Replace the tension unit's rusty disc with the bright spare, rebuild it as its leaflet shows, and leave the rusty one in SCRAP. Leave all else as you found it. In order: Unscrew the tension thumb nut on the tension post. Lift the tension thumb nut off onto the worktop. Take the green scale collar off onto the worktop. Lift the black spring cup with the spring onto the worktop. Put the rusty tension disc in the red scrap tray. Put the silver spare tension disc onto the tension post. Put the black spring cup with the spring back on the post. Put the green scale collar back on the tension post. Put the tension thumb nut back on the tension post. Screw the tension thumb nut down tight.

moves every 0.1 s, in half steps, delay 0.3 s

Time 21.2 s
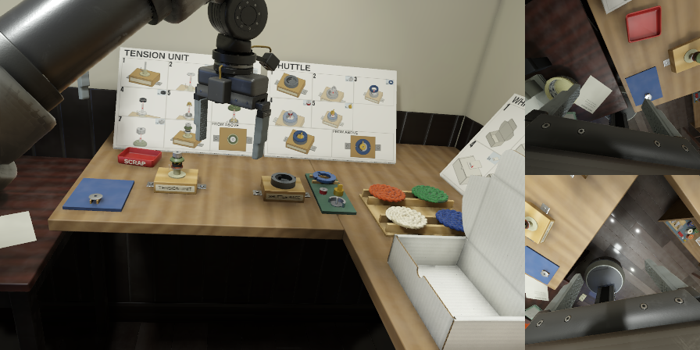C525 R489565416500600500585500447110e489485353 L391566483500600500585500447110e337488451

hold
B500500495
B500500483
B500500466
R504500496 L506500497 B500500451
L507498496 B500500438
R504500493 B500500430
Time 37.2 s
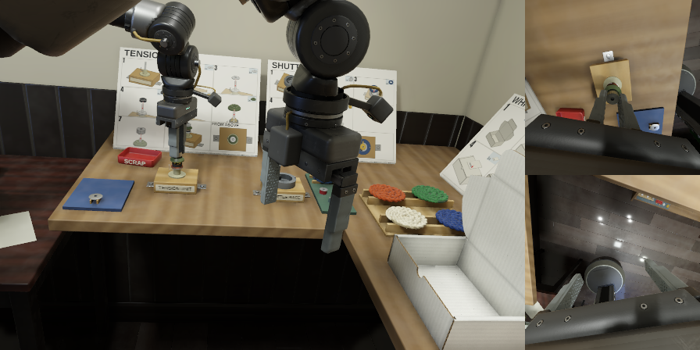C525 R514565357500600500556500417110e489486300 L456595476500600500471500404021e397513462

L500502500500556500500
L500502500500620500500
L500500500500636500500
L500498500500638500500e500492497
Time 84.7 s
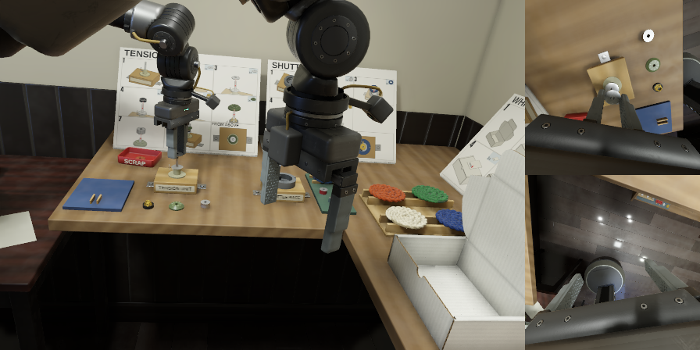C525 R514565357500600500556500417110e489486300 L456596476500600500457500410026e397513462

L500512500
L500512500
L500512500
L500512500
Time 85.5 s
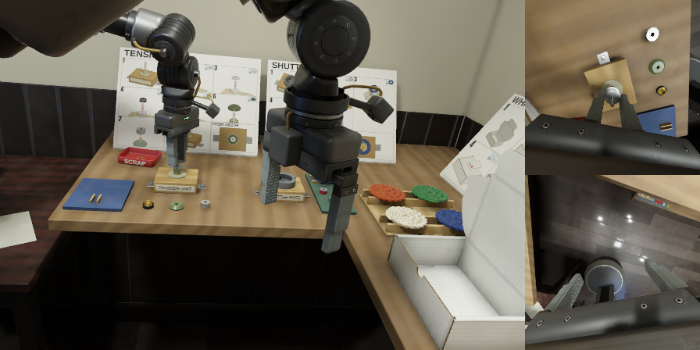C525 R514565357500600500556500417110e489486300 L456601476500600500457500410026e397516463

hold
hold
hold
hold
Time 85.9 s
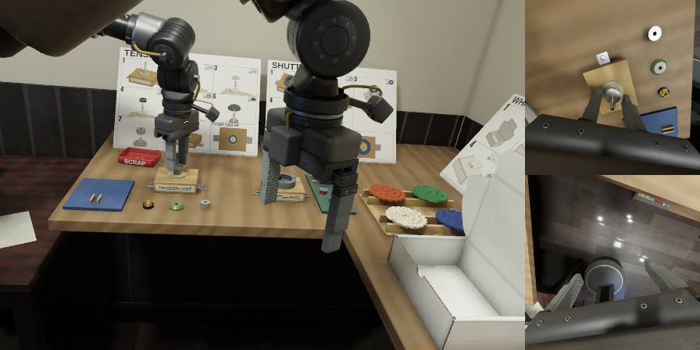C525 R514565357500600500556500417110e489486300 L456603476500600500457500410036e397517463

L500482500
L500462500e497472491
L501438499e493458487
L497432494e492454486
L492438477
L483452456500500500504
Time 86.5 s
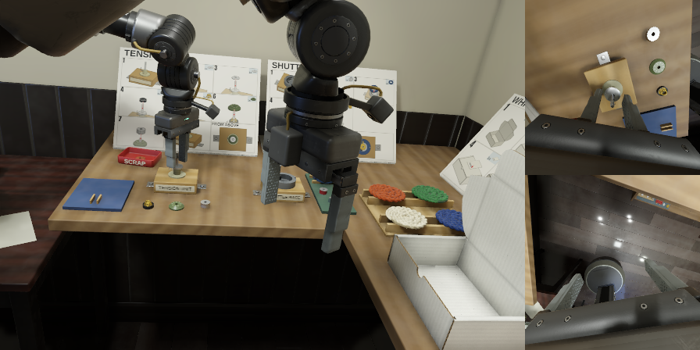C525 R514565357500600500556500417110e489486300 L456600476500600500457500410036e397515463

L471474426e464466509
L463494406e462466509
L460522397e473478506
L464548401e487502510
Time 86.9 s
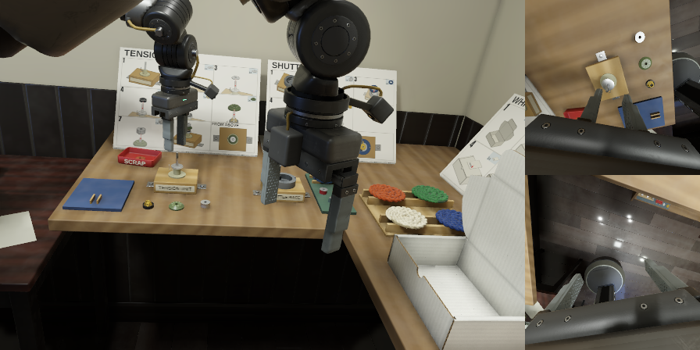C525 R514565357500600500556500417110e489486300 L455589472500600500457500410036e395507461

L472574424e504536516
L483590453e512560522
L492580480
L496560493
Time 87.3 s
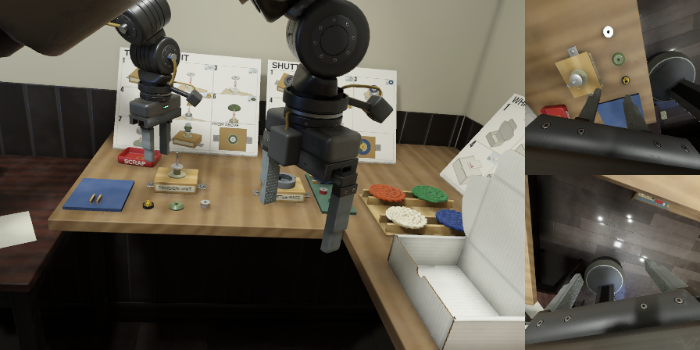C525 R514565357500600500556500417110e489486300 L449590456500600501457501410040e389503463

L499530496
L499512499
hold
hold
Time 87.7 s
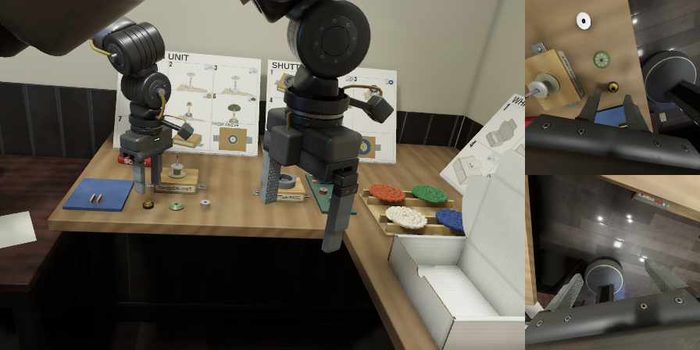C525 R514565358500600500556500417110e489485300 L446606448500600500457500410040e392513466

hold
L500512500
L500524500
L500536500
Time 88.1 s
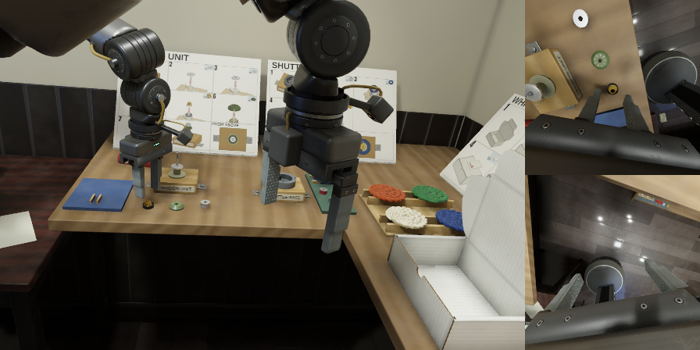C525 R514565357500600500556500417110e489486300 L446607448500600500457500410040e392514466

L501536499
L501530499
L500522500
hold
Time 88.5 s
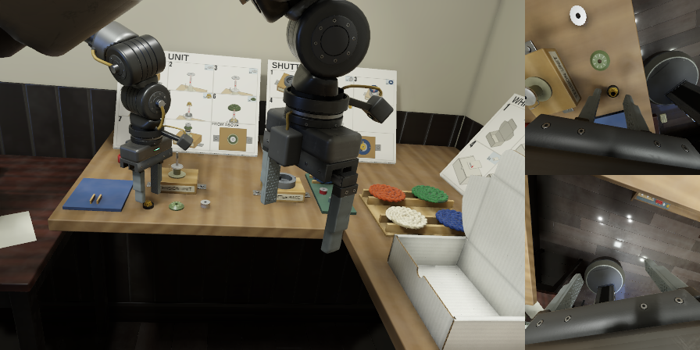C525 R514565357500600500556500417110e489486300 L446611448500600500457500410040e393517467

hold
L500500500
L500500500500500500478
hold
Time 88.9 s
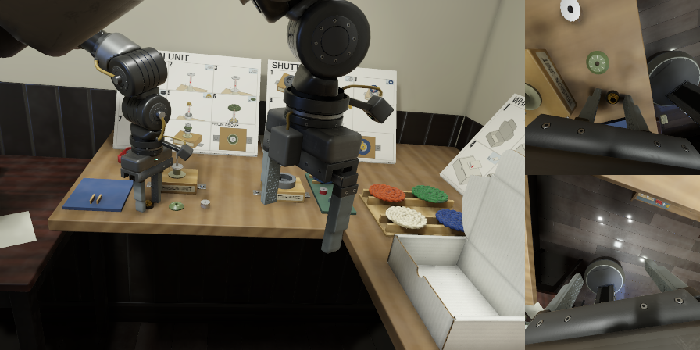C525 R514565357500600500556500417110e489486300 L446616448500600500457500410040e394520467

hold
hold
hold
hold
L500500500500500500493
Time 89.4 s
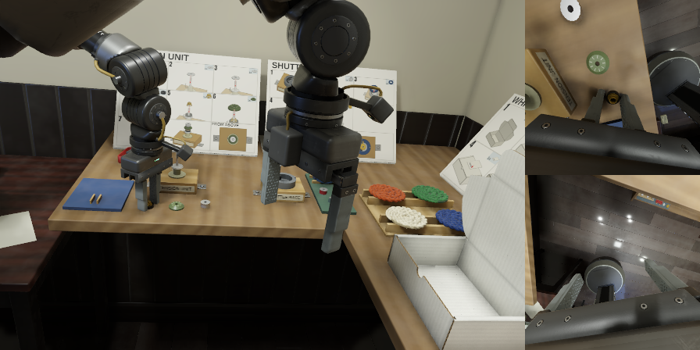C525 R514565357500600500556500417110e489486300 L446616448500600500457500410023e394520467

L500500500500500500504
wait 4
L500482500
L500462500
L500430500e486454494
L501410501e482438490
L505394514e482432484
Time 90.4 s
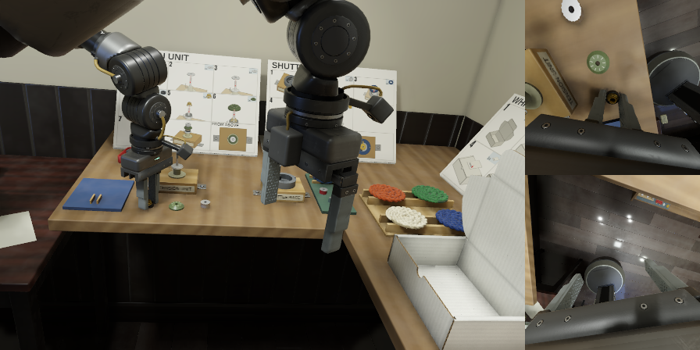C525 R514565357500600500556500417110e489486300 L446614448500600500457500410023e394520467

L512398533e483438483
L522416561e492456483
L530444584e506474483
L534470600500498500500e522494482
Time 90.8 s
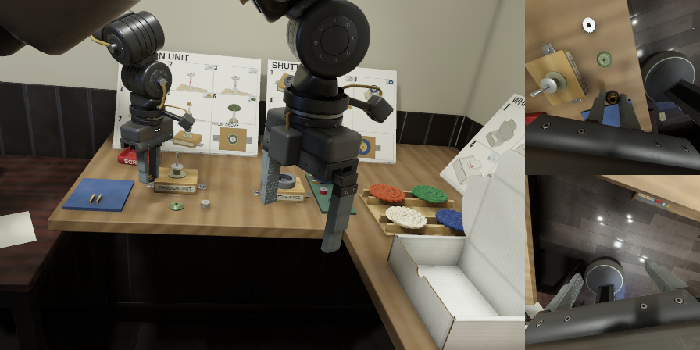C525 R514565357500600500556500417110e489485300 L446597450500600500457500410023e390510465

L537488600
L532504583
L522516561
L512526533
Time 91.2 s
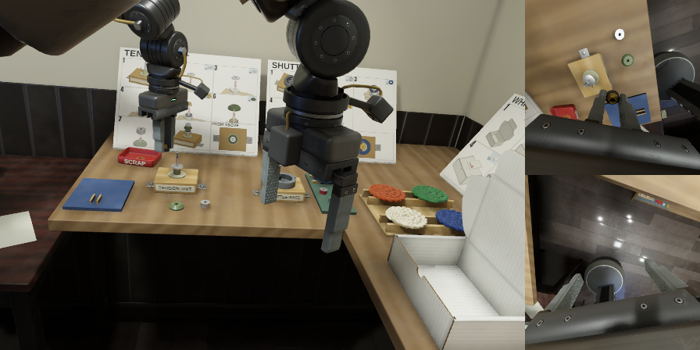C525 R514565357500600500556500417110e489485300 L452587465500600499457499410023e391504462

L504530516
L500522503
hold
hold
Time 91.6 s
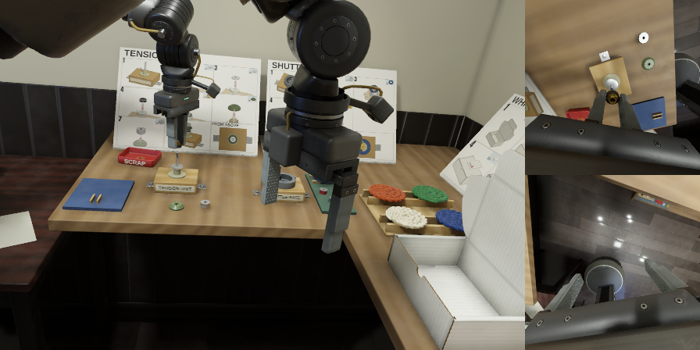C525 R514565357500600500556500417110e489486300 L456590476500600500458500409023e396507460

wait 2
L500500500
L500502500
L501506499
L501508499
L501506499
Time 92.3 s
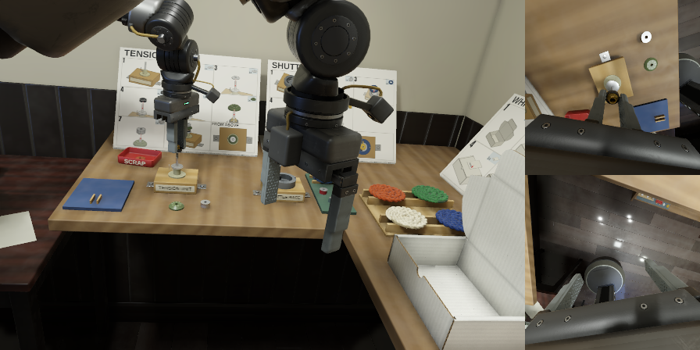C525 R514565357500600500556500417110e489486300 L456592476500600500457500410023e396509461

L500506500
L500506500
L500510500
L500512500
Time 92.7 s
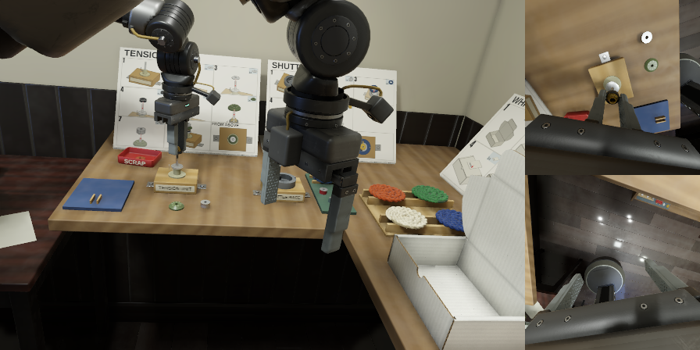C525 R514565357500600500556500417110e489486300 L456594476500600500457500409023e397510461

L500512500
L500512500
L500512500
L500512500
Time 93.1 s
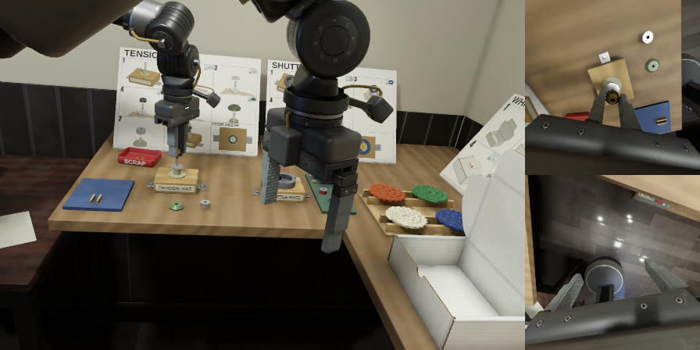C525 R514565357500600500556500417110e489486300 L456595476500600500457500409023e397511461

L500512500
L500512500
L499514499
L499514499
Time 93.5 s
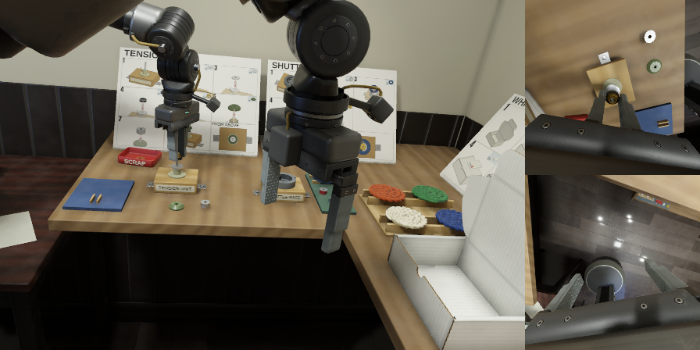C525 R514565357500600500556500417110e489486300 L456597476500600500457500409023e397512462

L500512500
L500510500500500500511
L500506500
hold
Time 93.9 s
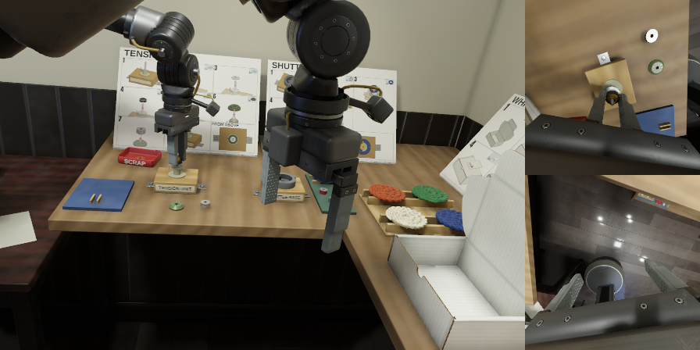C525 R514565357500600500556500417110e489486300 L456600476500600500458500409023e397514462

L500500500
hold
hold
L500484500
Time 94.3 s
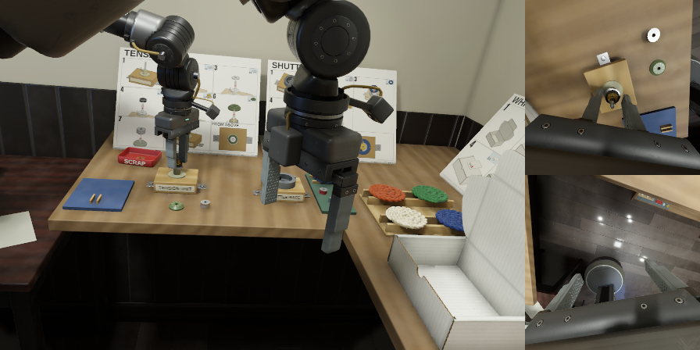C525 R514565357500600500556500417110e489486300 L456602476500600500458500409034e397515462

L500466500
L500444500
L499436496
L502440479e499458482
L508454456500500500516
L513478427
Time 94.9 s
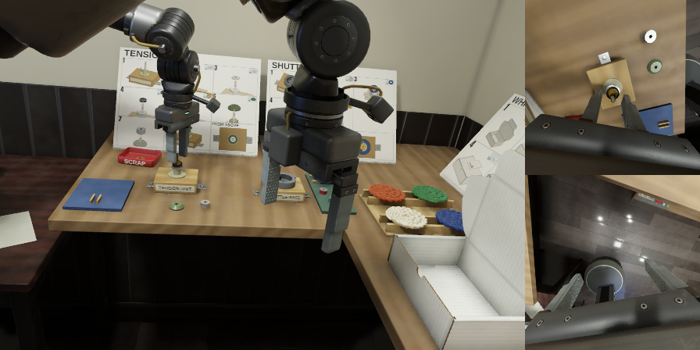C525 R514565357500600500556500417110e489486300 L456597476500600500457500409034e397512462

L518498406
L518528400
L515554411
L510578438
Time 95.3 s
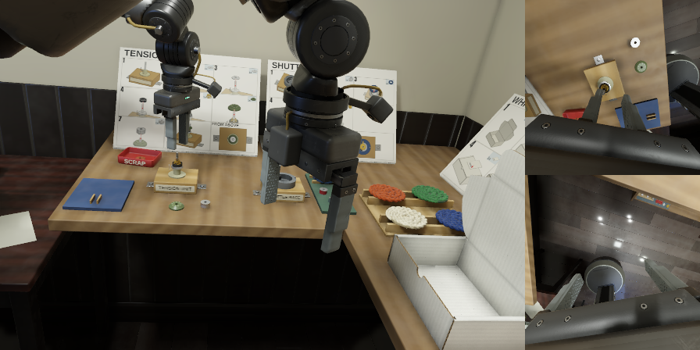C525 R514565357500600500556500417110e489486300 L457587469501600500458500409040e397505459

L505586462e524546502
L502574484
L500552494
L500526500
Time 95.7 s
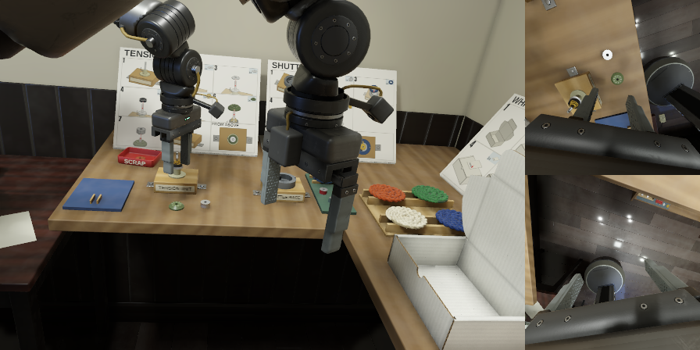C525 R514565357500600500556500417110e489486300 L460596452500600501458501409050e401510457

hold
hold
hold
L500512500
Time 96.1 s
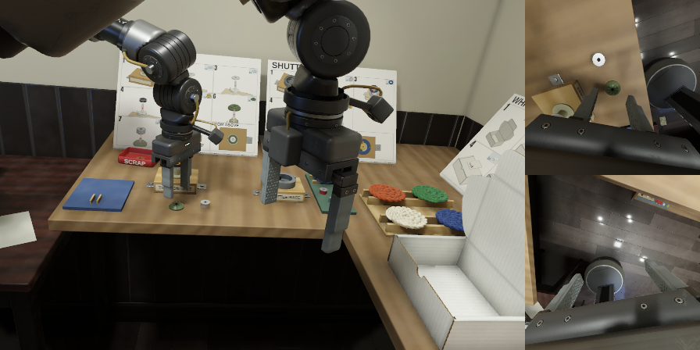C525 R514565357500600500556500417110e489486300 L461607450500600500458500409050e403516458

L497526500
L497540500
L499542501
L500534500
L500522500
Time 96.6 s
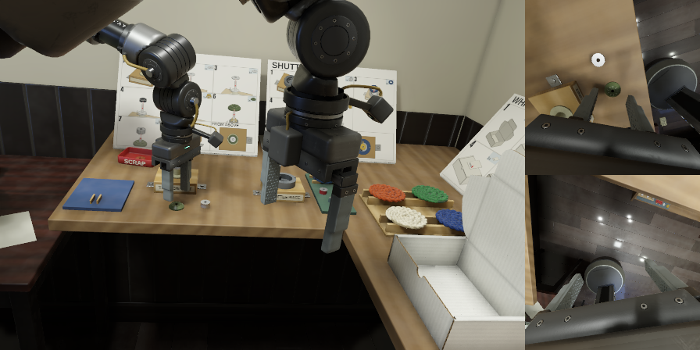C525 R514565357500600500556500417110e489486300 L461609450500600500458500409050e403518459

hold
hold
L500500500500500500477
hold
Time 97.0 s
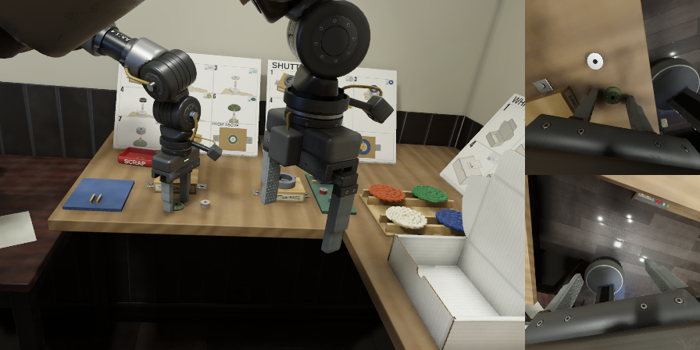C525 R514565357500600500556500417110e489486300 L461616450500600500458500409050e404522459

hold
hold
hold
L499500499500500500492
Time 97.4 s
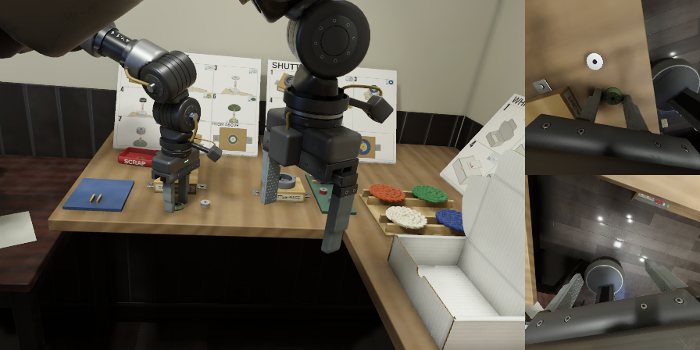C525 R514565357500600500556500417110e489486300 L461616450500600500458500409033e404522459

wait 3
L500484500
L500464500
L501434501
L500414503e489442488
L498398513
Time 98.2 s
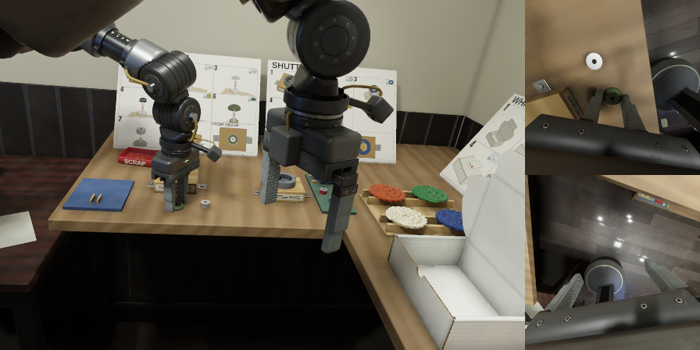C525 R514565357500600500556500417110e489486300 L460616450500600500458500409033e404522459

L495396527
L490414553
L487436579
L482466597
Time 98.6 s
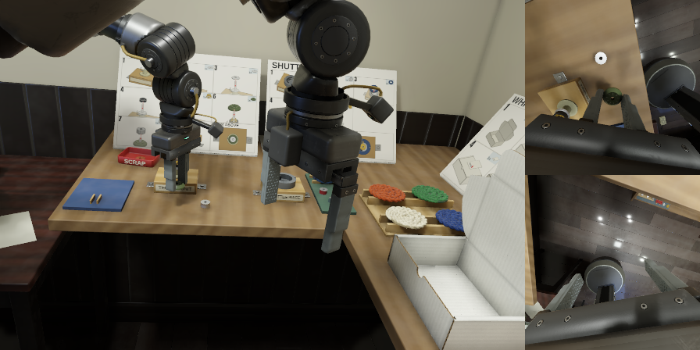C525 R514565357500600500556500417110e489486300 L461601451501600500457500410033e402512458

L482486597
L487506579501500501500
L491518555
L495526527
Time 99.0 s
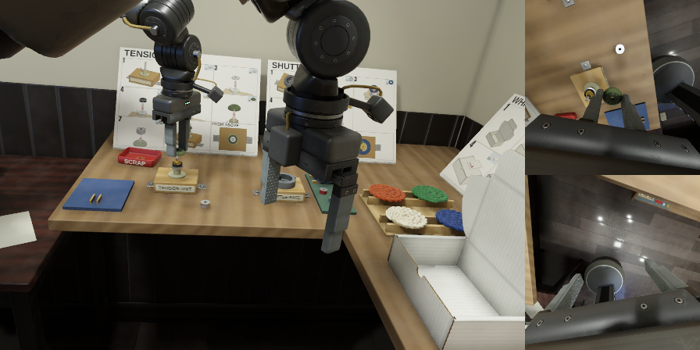C525 R514565357500600500556500417110e489486300 L458588464500600500457500410033e397506458

L497528511e500510506
L499522501
hold
hold
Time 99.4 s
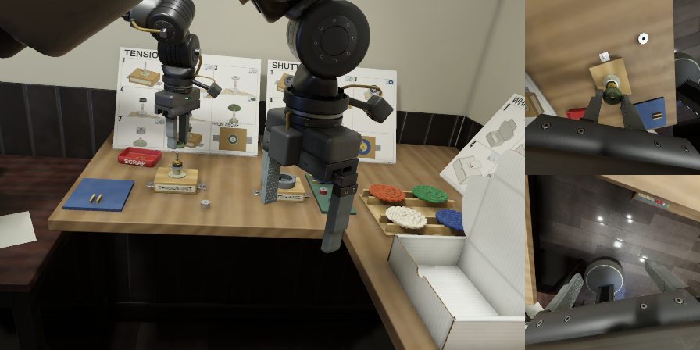C525 R514565357500600500556500417110e489486300 L456589475500600500457500410033e397508460

hold
hold
L500502500
L499504499
L499506499
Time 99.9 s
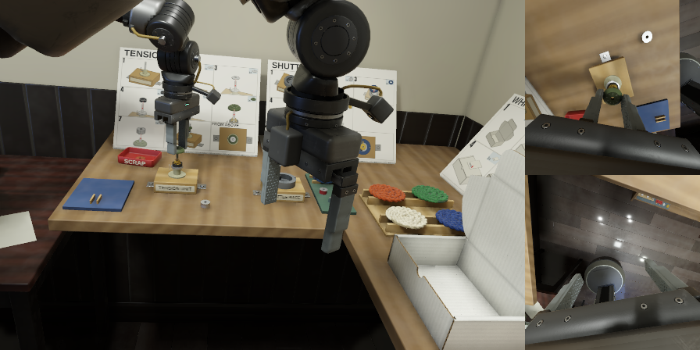C525 R514565357500600500556500417110e489486300 L456593476500600500457500410033e397509460

L499506499
L500508500
L500508500
L500510500
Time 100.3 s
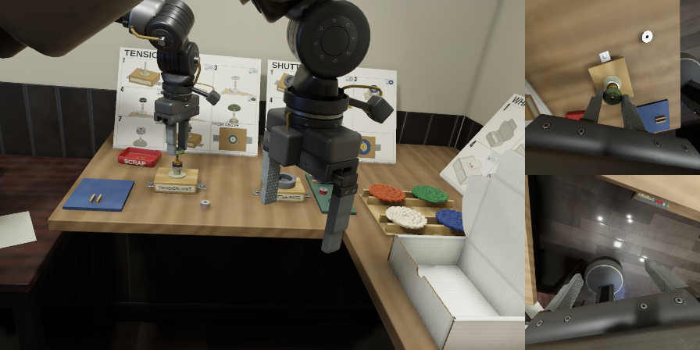C525 R514565357500600500556500417110e489486300 L456594476500600500457500410033e397509460

L500512500
L500514500
L500512500
L500512500
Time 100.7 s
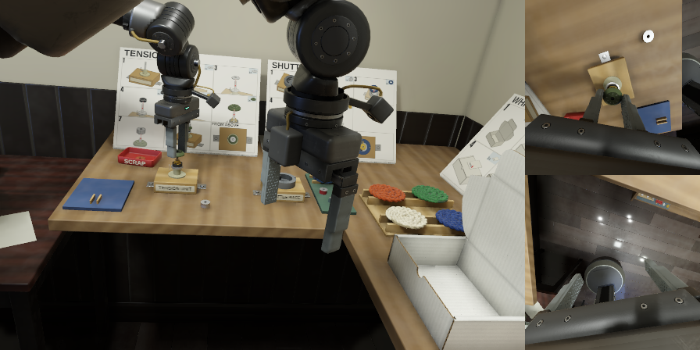C525 R514565357500600500556500417110e489486300 L456595476500600500457500410033e397510461

L499510499500500500511
L499508499
hold
hold
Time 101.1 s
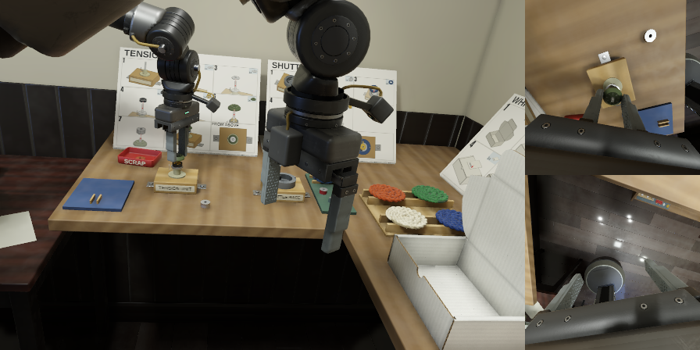C525 R514565357500600500556500417110e489486300 L456598476500600500457500410033e397512461

hold
hold
L500480500500490500500
L500460500500480500500
L504442496500470500500
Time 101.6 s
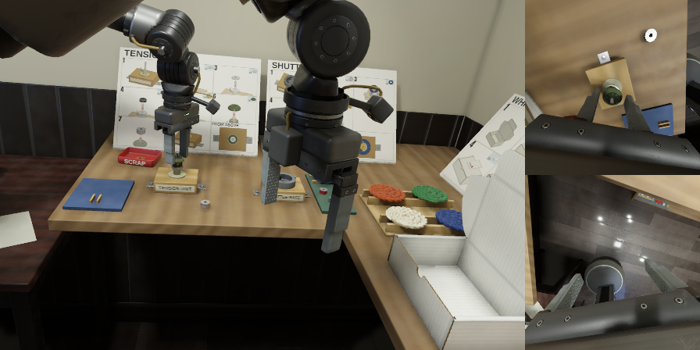C525 R514565357500600500556500417110e489486300 L456599476500600500457500410044e397513462

L509442489500464500494
L523458475500460500500
L535480461500460500500e529490470
L547496447500460500500e541494461
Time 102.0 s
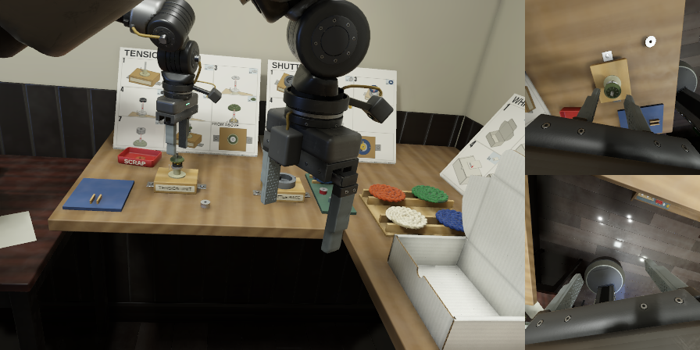C525 R514565357500600500556500417110e489486300 L456591475500600500470500405044e397510461

L552500442500458500500e545500457
L552506442500458500500e548512457
L547512447500458500500e542512460
L542524452500458500500e536518466
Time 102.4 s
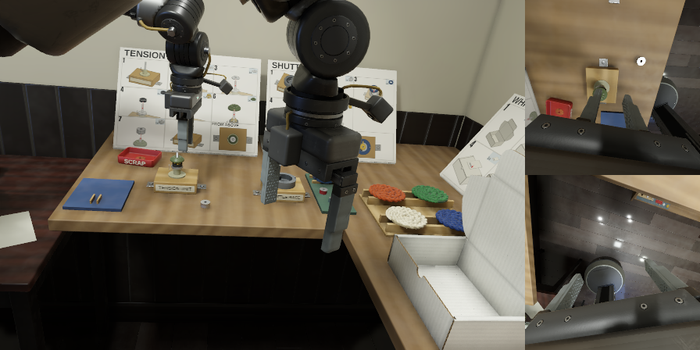C525 R514565357500600500556500417110e489485300 L463587468500600500497500400038e402507455

L535536458500462500500e532528475
L531564465499476499500e533546485
L526584472
L516584482500498500500
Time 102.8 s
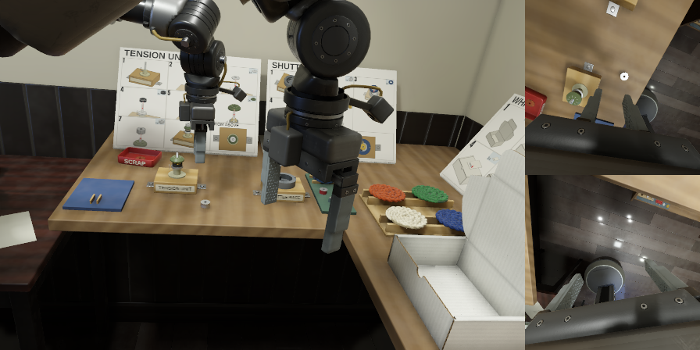C525 R514565357500600500556500417110e489485300 L472590458500600500525500403038e411510447

L507562493
L501532499
hold
hold
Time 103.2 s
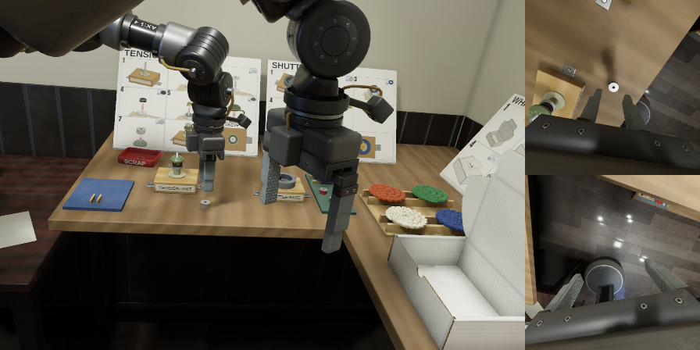C525 R514565357500600500556500417110e489486300 L476604453499600500532500405038e416519445

hold
hold
L500512500
L500526497
L500538497
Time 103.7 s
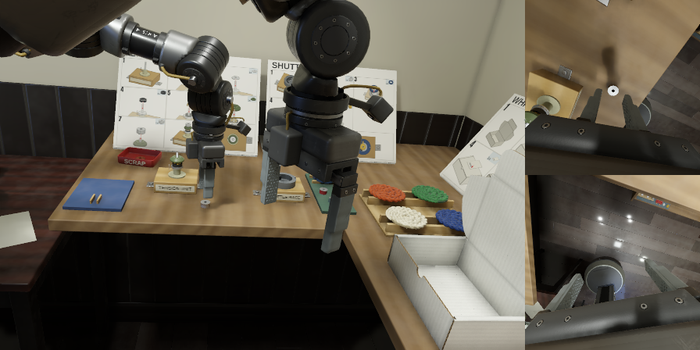C525 R514565357500600500556500417110e489486300 L476607453500600500532500405038e417522445

L501538499
L500530500
L500522500
L500510500
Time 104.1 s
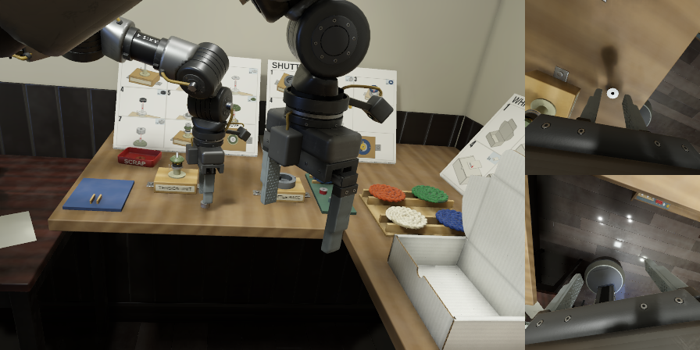C525 R514565357500600500556500417110e489486300 L476611453500600500532500405038e417525446

hold
hold
L499500499499500499477
hold
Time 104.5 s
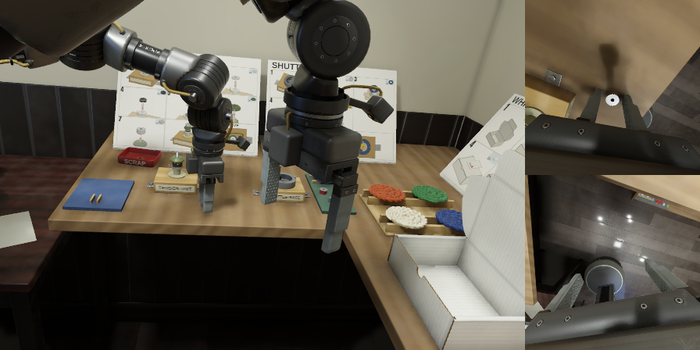C525 R514565357500600500556500417110e489486300 L477616453500600500532500405038e418528446

hold
hold
hold
L500500500500500500493
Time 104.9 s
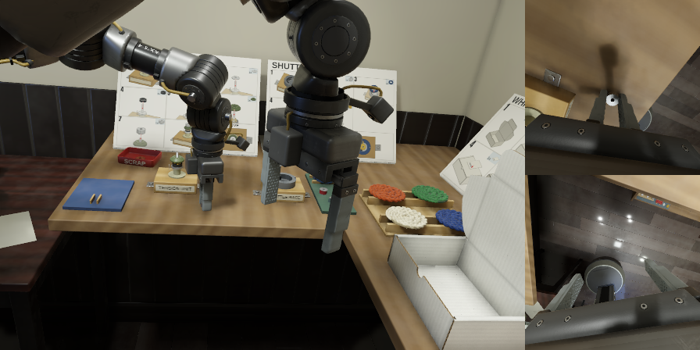C525 R514565357500600500556500417110e489486300 L476616453500600500532500405021e417528447

hold
L499500501500500500504
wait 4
L500482500500494500500
L500464500500486500500
L500434500500476500500
L497416500501468501500
L494408506501462501500e492444488
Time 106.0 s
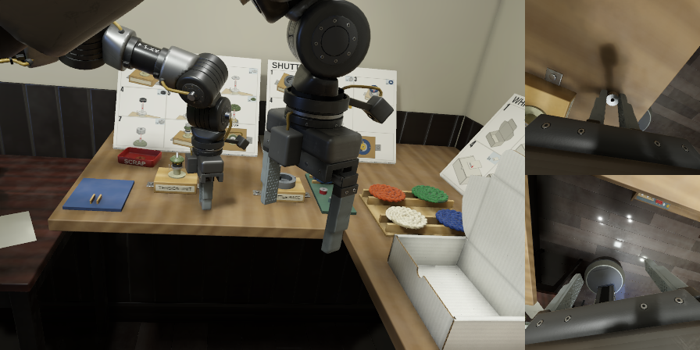C525 R514565357500600500556500417110e489486300 L476614453500600499534499406020e417527447

L488412514500460500500e485436493
L475426526500460500500e474444508
L465440539500460500500e467458520
L453458553500458500500e457464533
